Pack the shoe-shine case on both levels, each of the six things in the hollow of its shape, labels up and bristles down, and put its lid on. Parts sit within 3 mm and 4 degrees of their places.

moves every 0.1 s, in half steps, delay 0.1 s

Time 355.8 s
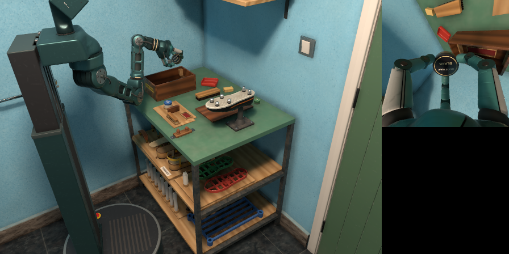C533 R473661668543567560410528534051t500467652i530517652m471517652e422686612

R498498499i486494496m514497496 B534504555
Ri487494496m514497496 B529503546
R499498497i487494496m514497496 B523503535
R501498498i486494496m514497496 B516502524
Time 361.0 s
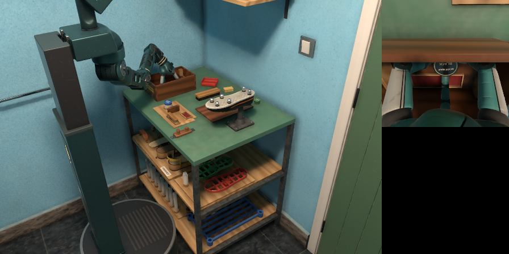C533 R458719694504600495400504498050t500467652i529517652m471517652e427678633

R500506500i487494496m514498496
R500504500i487495496m513498497
Ri487495496m513498497
Ri487495496m513498497
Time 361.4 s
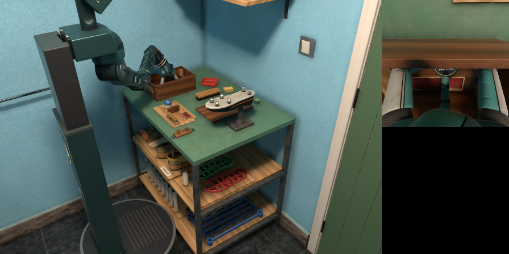C533 R458721694504600495400504498050t500467652i530517652m471517652e427679633

R500504500498500499500i487494496m513498497
Ri487494496m513498497
Ri487494496m513498497
Ri487495496m513498497
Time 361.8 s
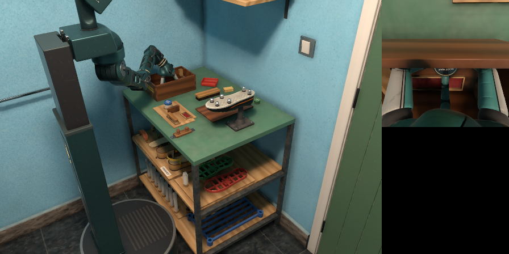C533 R458721694504600495400504498050t500467652i530517652m471517652e427679633

Ri487495496m513498497
Rt500493500i504503500m496502500
hold
hold
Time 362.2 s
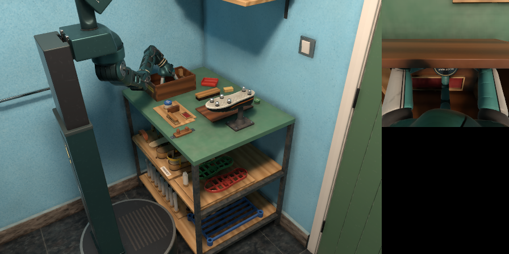C533 R458721694504600495400504498051t500466652i530517652m471517652e427679633

Rt500494500i504503500m494503501
Rt500498500i504502500m494504501
Ri502501500
Rt500501500m494504501
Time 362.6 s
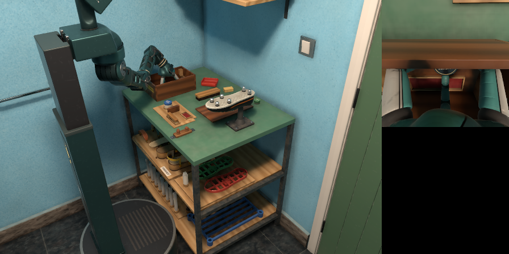C533 R458721694504600495400504498062t500458652i535520652m470517651e427679633

Rm494503501
Rm494504501
Rm493504501
hold
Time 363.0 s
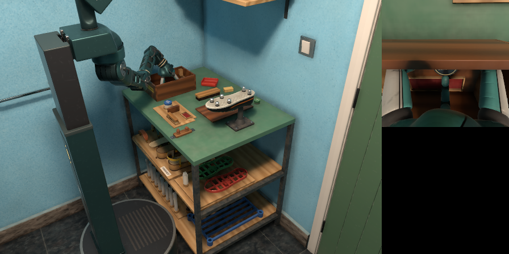C533 R458721694504600495400504498065t500459652i536521652m465520652e427679633

Rm494504501
hold
R499500502m500500501
R499494502
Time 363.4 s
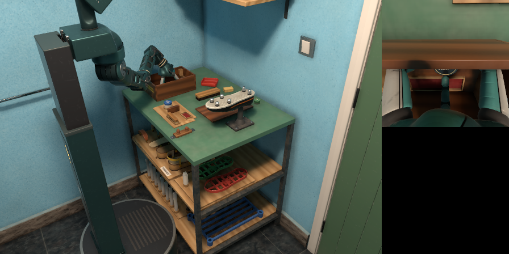C533 R458721694504600495400504498066t500459652i536521652m464521652e427679633

R499482502
R499460502
R502438501501500498500
R512418503507500497500
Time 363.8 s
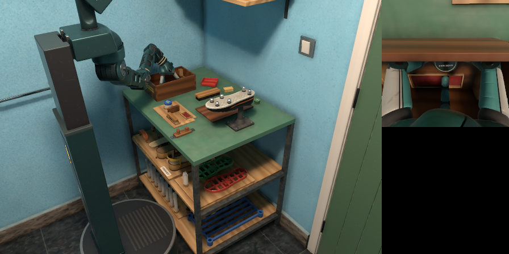C533 R458717694504600495400504498066t500459652i536521652m464521653e427678634

R527406506512498493500
R551408506516496489500
R572414506521496485500
R596426502525496480500
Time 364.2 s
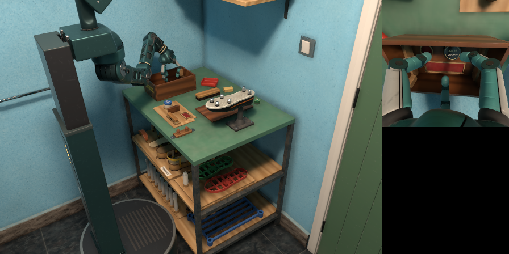C533 R463698695509600503400509497066t500459652i536521652m464521653e429673636

R612438496522498476500
R622450488519498474500
R622454484515498474500
R622458476510498473500
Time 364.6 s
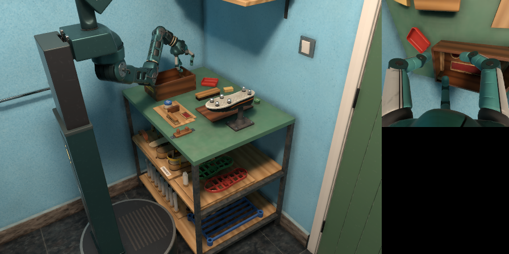C533 R487684696524595519403525497066t500459652i536521652m464521653e439673634

R622460469507500474500
R621464464505500474500
R621466459503500473500
R620468454500500474500
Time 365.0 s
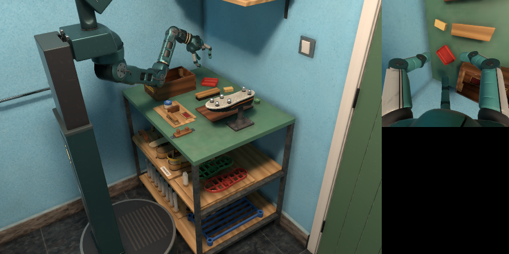C533 R514675690541588525410543498066t500459652i536521652m464521653e450673629

R619472448499502476500
R618476443496502476500
R616482439494502477500
R613490435492502478500
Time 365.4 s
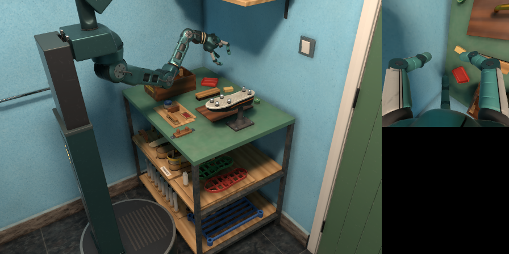C533 R540669679556579523419558498066t500459652i536521652m464521653e461672623

R609502430492502483500
R603520428489500488500
R595536433487500494500
R576548444487500501500
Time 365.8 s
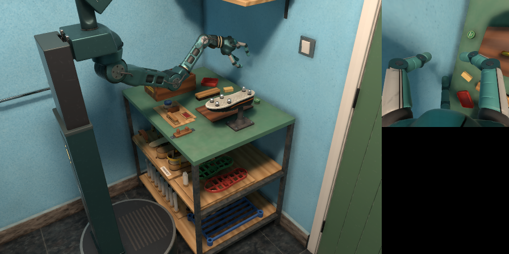C533 R564669665566573517426567494066t500459652i536521652m464521653e471671614

R557552456488500504500
R537546469491500503500
R521532482495500504500
R509516494
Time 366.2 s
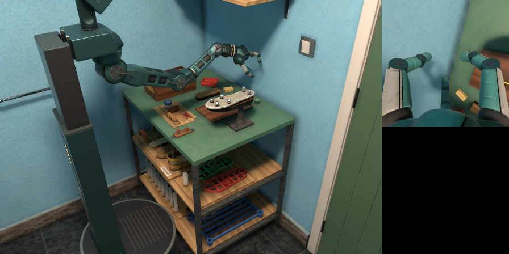C533 R578680654564576511425565488066t500459652i536521652m464521653e477668609

hold
hold
hold
R500504500
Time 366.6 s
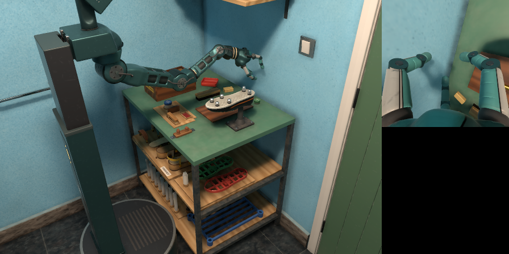C533 R579682654564577510424564488066t500459652i536521652m464521653e478667609

R500514500e500514500
R500530500e500530500
R500542500e500542500
R500550500e498546499
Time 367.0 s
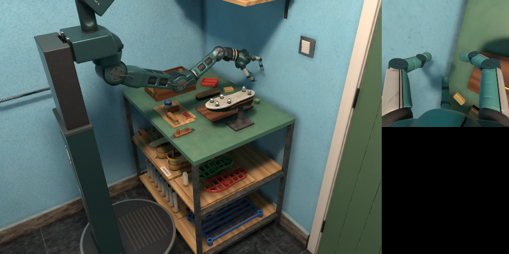C533 R579685654564577510424564488066t500459652i536521652m464521653e477671609

R500550500e498546499
R500548500e500544500
R500542500e500542500
R500540500e500542500
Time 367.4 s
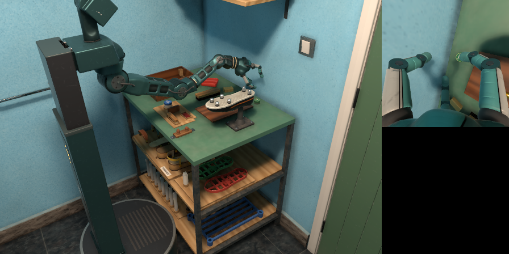C533 R579696654564577510424564488066t500459652i536521652m464521653e477680608

R500540500e500542500
R500542500e500542500
R500540500e500540500
R500540500e500540500
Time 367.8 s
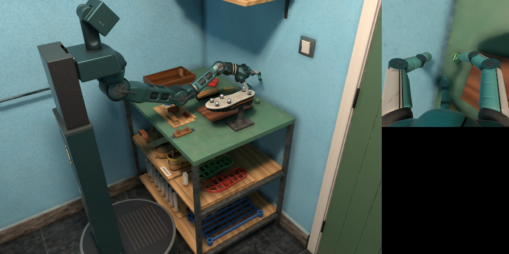C533 R579705654564576510424564488066t500459652i536521652m464521653e477689608

R500538500e500540500
R500528500e502538501
R500514500
hold
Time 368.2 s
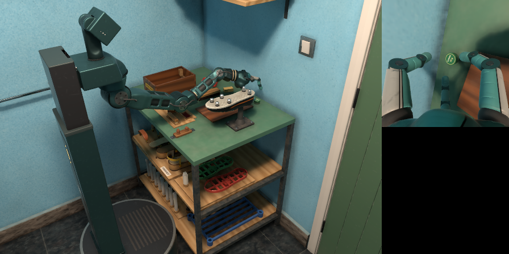C533 R579713654564577510424564488066t500459652i536521652m464521653e477698608

hold
hold
hold
hold
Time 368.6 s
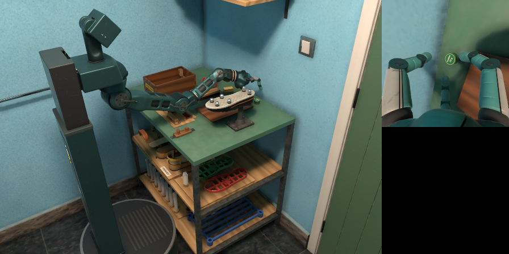C533 R579713654564576510424564488066t500459652i536521652m464521653e478699609

hold
hold
R499502502
hold
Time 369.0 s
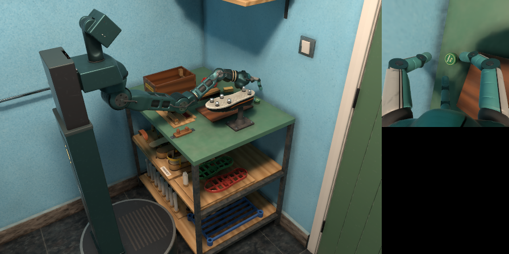C533 R579713654564577510424564488066t500459652i536521652m464521653e478699609

hold
hold
hold
hold
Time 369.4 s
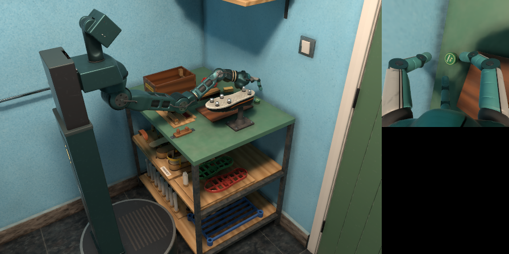C533 R579713654564577510424564488066t500459652i536521652m464521653e477699609

hold
hold
hold
hold
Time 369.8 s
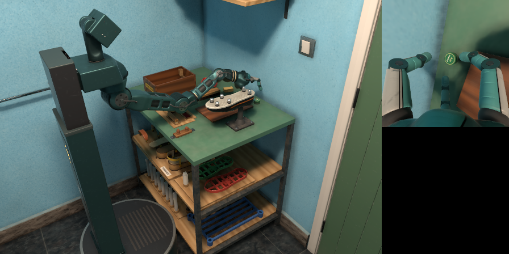C533 R579713654564577510424564488066t500459652i536521652m464521653e477699609

R506508499
R513518499
R523526501
R527530503497500501500
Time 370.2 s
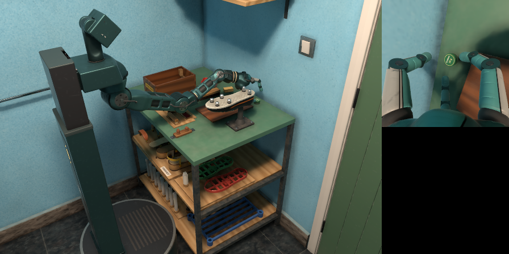C533 R580715654563577510424564488066t500459652i536521652m464521653e478698608

R522526502
R513518501
hold
hold
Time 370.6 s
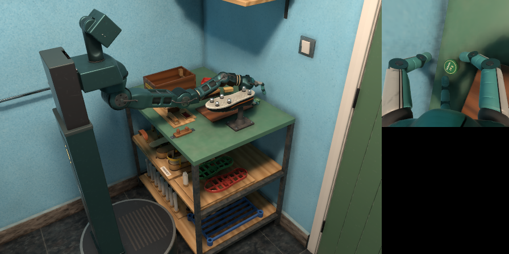C533 R585720654563577509424564487066t500459652i536521652m464521653e481692609

R500500500
hold
R502500501t500502500i498499500m503499500
R502502501t500508500i493496500m507496500
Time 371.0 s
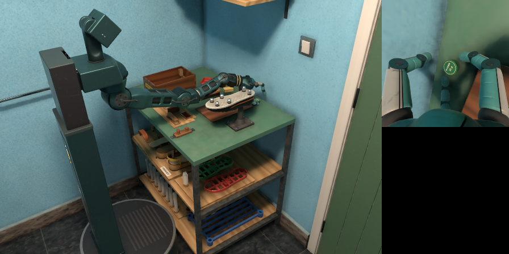C533 R585721654563577509424564487066t500459652i536521652m464521653e481692609

R504504500t500512500i490494500m511494500
Rt500512500i490494500m511494500
Rt500501500i499499500m502499500
Rt500505499i494497499m506496498
